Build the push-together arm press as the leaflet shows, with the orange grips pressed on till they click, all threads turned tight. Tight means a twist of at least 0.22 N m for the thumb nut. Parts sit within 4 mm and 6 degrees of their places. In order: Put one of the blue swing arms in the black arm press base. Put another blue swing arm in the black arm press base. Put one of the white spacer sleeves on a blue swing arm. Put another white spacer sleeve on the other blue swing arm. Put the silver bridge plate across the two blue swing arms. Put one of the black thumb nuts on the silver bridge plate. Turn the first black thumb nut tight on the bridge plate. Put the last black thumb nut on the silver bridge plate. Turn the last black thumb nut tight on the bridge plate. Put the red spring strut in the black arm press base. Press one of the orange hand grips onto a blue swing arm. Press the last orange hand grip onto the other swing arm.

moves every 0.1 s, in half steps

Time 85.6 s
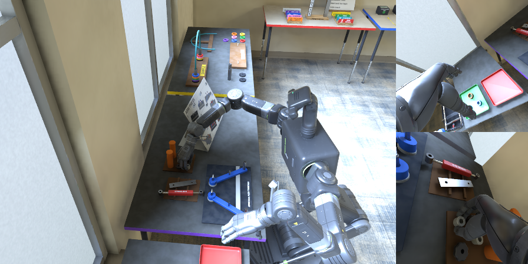C539 R486821568500600500443500418021t515526625i524562626m506562626r490540566l478539560e557751634 L536735401500600500599500489096t515512623i521394624m504394625r487393622l472396602e615741389

Rt502516495i499496498m500493497r500500497l501500497
R502496501t501514496
R502480501i499494498m499492497r500500497l501501497
R503460499500502500500r500500497l501501497
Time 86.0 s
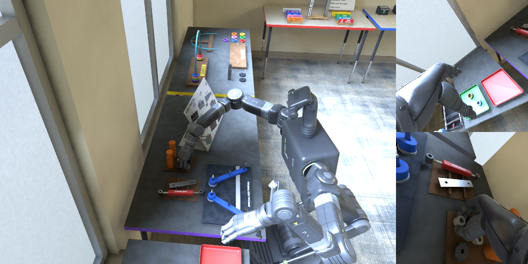C539 R486821568500600500443500418018t515529624i524563625m506562625r490540563l479539556e557751635 L536735401500600500599500489096t515512623i521394624m504394625r487393622l472396602e615741389

R508438486500508500500t501513497e504462505
R518428471500516500500r500500497l500500498e502448501
R530432450500526500500
R540446433500536500500t501514496i499493498r500501497l500500498
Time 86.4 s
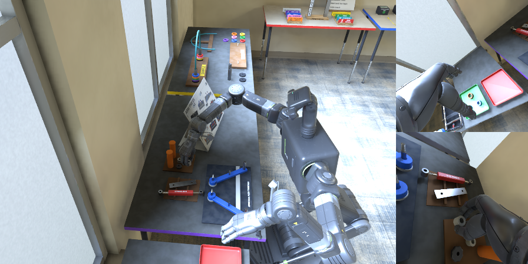C539 R489809563500600500435500424018t515529624i524563625m506561626r490540559l479540554e558742635 L536735401500600500599500489096t515512623i521394624m504394625r487393622l472396602e614741389

R546460423500540500500t501516496i499492498m500492497l500501498
R546468423500542500500t501518495m500491496
R544472424498542499500r499501499
R544472424498544499500l500501499
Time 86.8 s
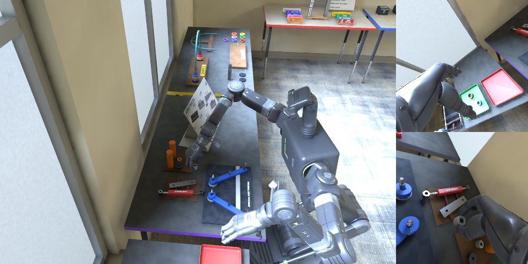C539 R497802548500600501417500444018t515529624i524562625m506561626r490541557l479541552e554735629 L536735401500600500599500489096t515512623i521394624m504394625r487393622l472396602e614741389

R544472424498544499500i498492497r499501499
R545472425500544500500e463468426
R545472425500542500500
R545472425500542500500
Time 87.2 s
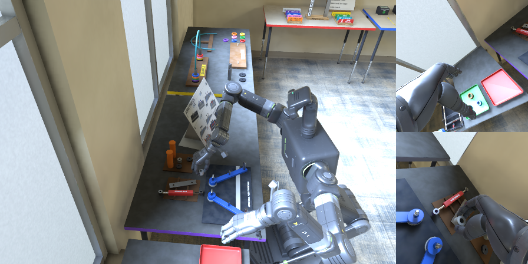C539 R506797533500600500405500469018t515529624i523562625m506561626r490542556l478542551e547729616 L536735401500600500599500489096t515512623i521394624m504394625r487393622l472396602e614741389

R546474423500542500500
R544478424500542500500
R541494429500540500500e476484392
R538510437500536500500e482492398
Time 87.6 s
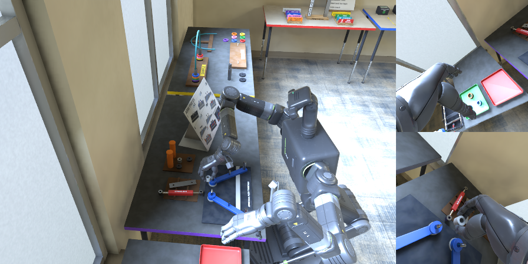C539 R514793518500600500400500496018t515529624i523562625m506561626r490542556l478542551e542726596 L536735401500600500599500489096t515512623i521394624m504394625r487393622l472396602e614741389

R528530458500524500500
R515538479500514500500
R505530496
hold
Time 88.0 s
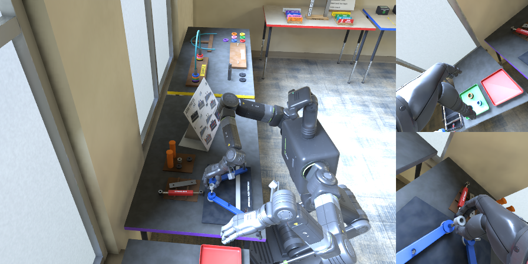C539 R518799512500600501400500509018t515529624i523562625m506561626r490542556l478542551e540728586 L537735401500600500599500489096t515512623i521394624m504394625r487393622l472396602e614741389

hold
R503498502
hold
R502500504
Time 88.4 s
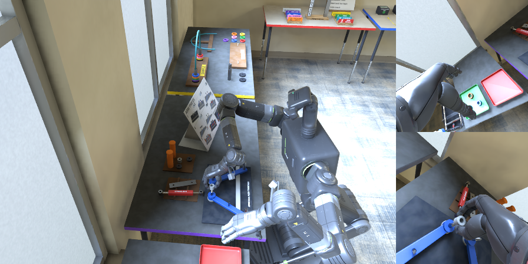C539 R518800512500600501400500508018t515529624i523562625m506561626r490542556l478542551e540728586 L537735401500600500599500489096t515512623i521394624m504394625r487393622l472396602e614741389

R503504507
R505510508
R504518505
R502524504
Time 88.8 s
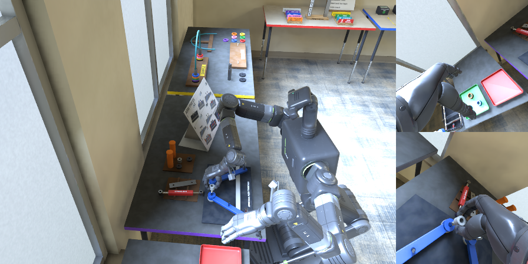C539 R518802513500600500400500508018t515529624i523562625m506561626r490542556l478542551e539729586 L536735401500600500599500489096t515512623i521394624m504394625r487393622l472396602e614741389

R502528501
R502524501
R502518501
R501512503
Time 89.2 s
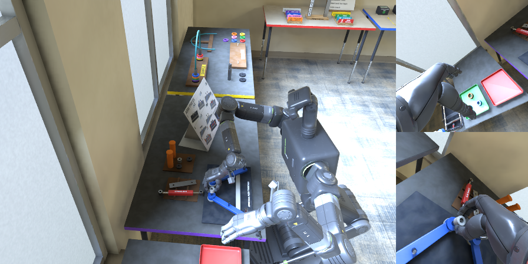C539 R518807513500600501400500508018t515529624i523562625m506561626r490542556l478542551e538733586 L536735401500600500599500489096t515512623i521394624m504394625r487393622l472396602e614741389

hold
hold
hold
R503508502
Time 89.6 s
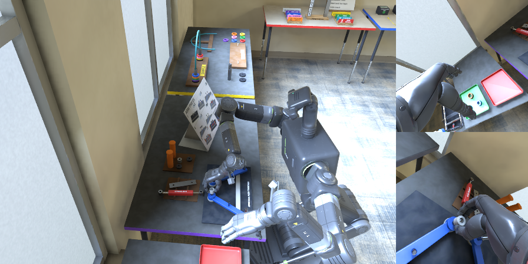C539 R518808513500600500400500508018t515529624i523562625m506561625r490542556l478542551e538733586 L536735401500600500599500489096t515512623i521394624m504394625r487393622l472396602e614741389

R503518502
R502524501e497510493
R501520503e498506492
R502510501
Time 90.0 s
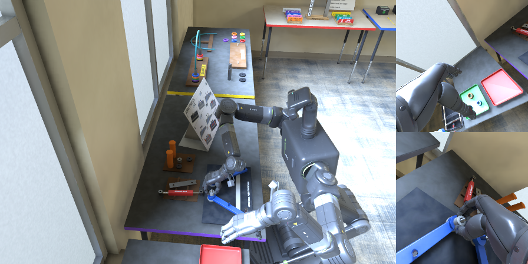C539 R518813513500600501400500508018t515529624i523562625m506561625r490542556l478542551e538735585 L536735401500600500599500489096t515512623i521394624m504394625r487393622l472396602e614741389

hold
hold
hold
Rt500513496i499494498m500493497r500501500
Rt500505499i500498499m500498499
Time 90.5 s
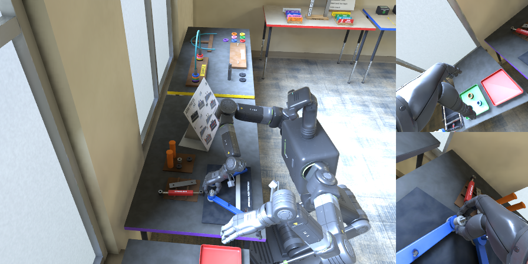C539 R518813513500600500400500508018t515529624i523562625m506561625r490542556l478542551e538735584 L536735401500600500599500489096t515512623i521394624m504394625r487393622l472396602e614741389

Rt500499500i500501500m500501500r500499500
Rt500499500i500501500m500501500r500499500
Rt500498500i500502500m500502500
R501496503t500498500i500503500m500502500
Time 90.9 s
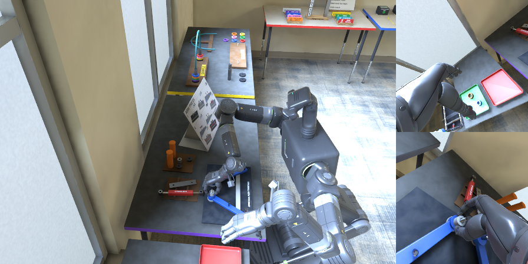C539 R518813513500600501400500508022t515527625i524564625m506563626r490542556l478542551e538735584 L536735401500600500599500489096t515512623i521394624m504394625r487393622l472396602e614741389

R501482503t500495500i500506500m500507500r500500501l500499501
R501462503t500492500i500509501m500511500r500498503l501497503
R500444504500502500500t500494500m500509500r500499506l501498505
R497436510498508499500i500504500
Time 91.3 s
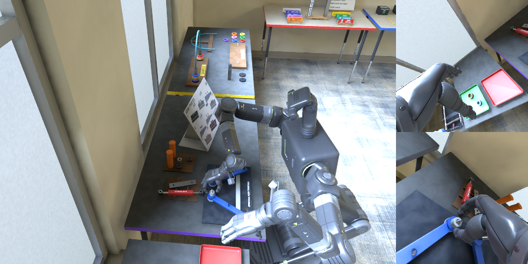C539 R518807513500600500400500509038t515520625i524573626m506573626r490540560l479539554e538732586 L536735401500600500599500489096t515512623i521394624m504394625r487393622l472396602e614741389

R488444523497518501500r500500503l500500502
R479454539496530502500r500500502l500500502e508474521
R469472556496544502500r500500502e506486518
R461482565495556501500r500500502e504494516
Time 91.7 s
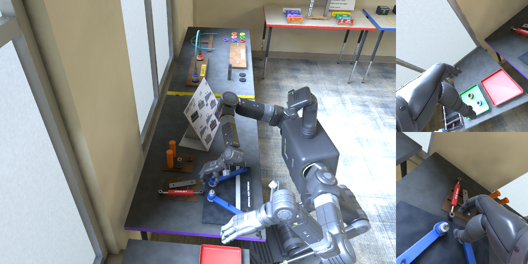C539 R514798519499600498404500527040t515519625i524574625m506575626r490540563l478539557e540728590 L536735401500600500599500489096t515512623i521394624m504394625r487393622l472396602e614741389

R458496573495562501500r500500502l501500502e501508522
R455500578493566503500r500500502e501510522
R455504578495566504500e500510519
R454502580495568504500l500500501
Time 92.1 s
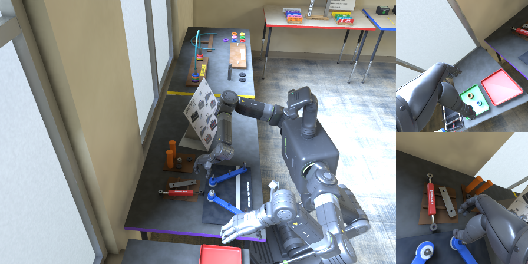C539 R505798533496600495424500564040t515519625i524574625m506575626r490540566l479539559e540729594 L536735401500600500599500489096t515512623i521394624m504394625r487393622l472396602e614741389

R455502578497568505500
R456500576497566505500
R455502575498566508500
R455502575498566508500e498514503
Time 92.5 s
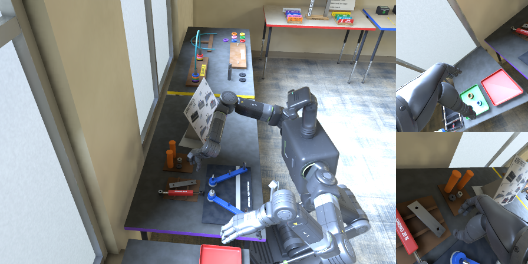C539 R496799548491599495459500591040t515519625i524574625m506575626r490540566l479539560e540733597 L536735401500600500599500489096t515512623i521394624m504394625r487393622l472396602e614741389

R454502577499568506500e497516498
R455502578499566506500e496514495
R456502576500566507500
R456502576500566507500e494512482
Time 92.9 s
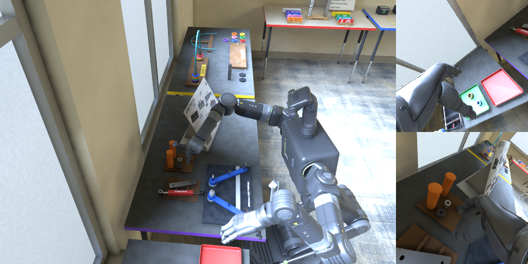C539 R486799563485599500504500600040t515519625i524574625m506575626r490540566l479539560e540735597 L536735401500600500599500489096t515512623i521394624m504394625r487393622l472396602e614741389

R457506572501564505500e493510470
R458508570503562507500
R463518562503554507500
R468528553503546507500
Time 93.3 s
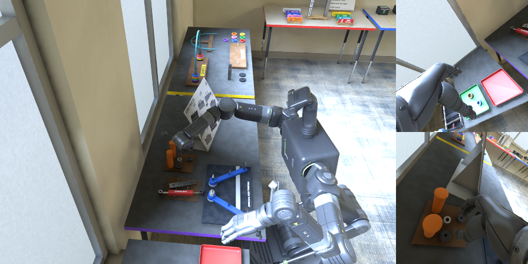C539 R478802576483598508544500590040t515519625i524574625m506575626r490540566l479539560e538739592 L536735401500600500599500489096t515512623i521394624m504394625r487393622l472396602e614741389

R478538536502530504500
R489540522501518503500
R497528510
hold
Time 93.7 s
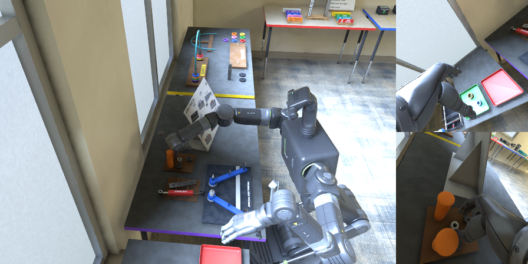C539 R474809581483598511557500582040t515519625i524574625m506575626r490540566l479539560e537746587 L536735401500600500599500489096t515512623i521394624m504394625r487393622l472396602e614741389

hold
hold
hold
R505514503t500501500m500499500
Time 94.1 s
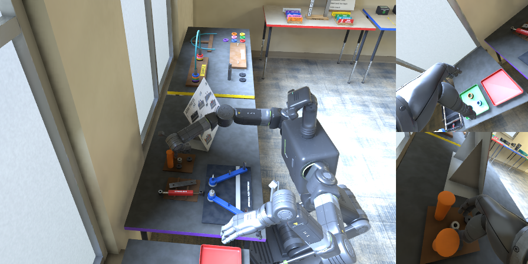C539 R474809581483598511557500582040t515519625i524574625m506575626r490540566l479539560e537746587 L536735401500600500599500489096t515512623i521394624m504394625r487393622l472396602e614741389

R507530504t501506499i500498500m500497499r500500499l500500499
R507548504t500502500i500499500m500498500r500500501l501500500
R504550505r500500501
R503546502r500500501
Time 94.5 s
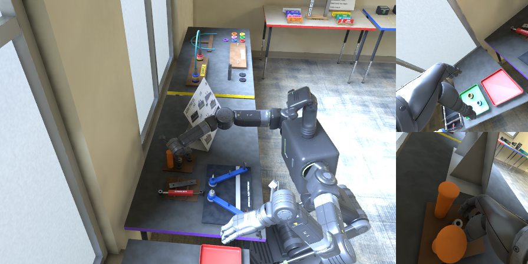C539 R475818582483598511557500582036t515521624i524573625m506573626r490540567l479539560e537751587 L536735401500600500599500489096t515512623i521394624m504394625r487393622l472396602e614741389

R502532501
R502516501r500500499
hold
R503498502500500500500
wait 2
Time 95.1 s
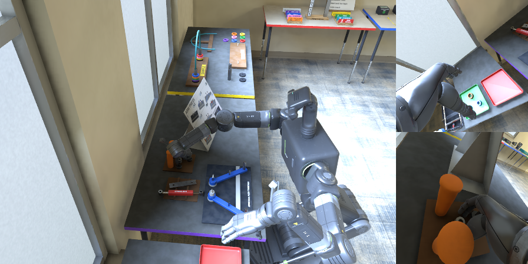C539 R475821582483598512557500582037t515521625i524573625m506572626r490540566l479539560e537754586 L536735401500600500599500489096t515512623i521394624m504394625r487393622l472396602e614741389

hold
Rt500503500i500498500m500497500
Rt500506500i500496500m500495500
Ri500496500m500494500
Rt500505500i500496500m500494500
Rt500505500i500496500m500494500
